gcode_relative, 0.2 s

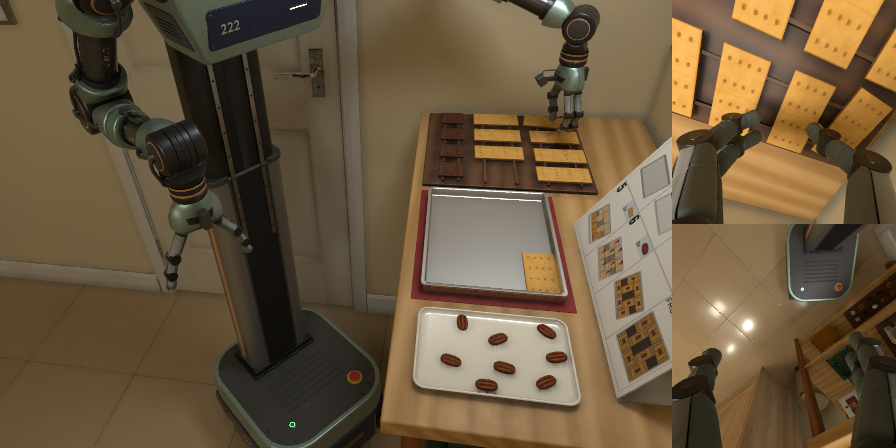R 202 -239 98, 0 0 -100, 0 100 0, 126, tips 0 -75 146, 12 74 147, -12 74 147. L 333 665 78, 0 -1 -100, -85 53 0, 46, tips 0 32 146, 12 -31 147, -12 -31 147. Base. Camera 912 -483 728, -63 47 -62, 64 77 -6

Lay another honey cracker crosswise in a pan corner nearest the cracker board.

T2 G91 G1 X-22.7 Y40.6 Z0.5 A0.1 B0.0 C-6.5 S45.9
